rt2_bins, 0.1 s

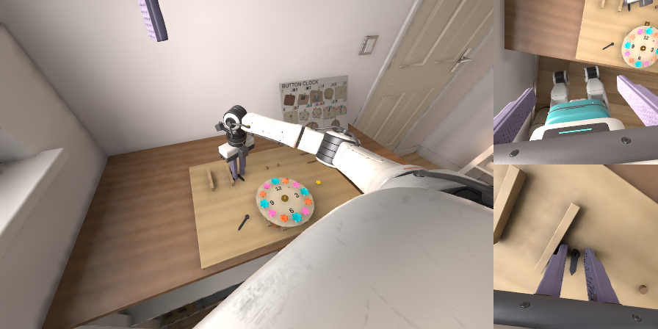R 531 -304 31, 0 0 -100, 8 -100 0, 27. L 340 -29 531, 0 0 -100, 0 -100 0, 128. Base. Camera 136 -49 543, 57 -43 -70, -60 -80 0

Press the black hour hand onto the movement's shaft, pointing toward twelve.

0 128 128 128 128 128 128 255 128 128 128 128 128 128 0 128 128 128
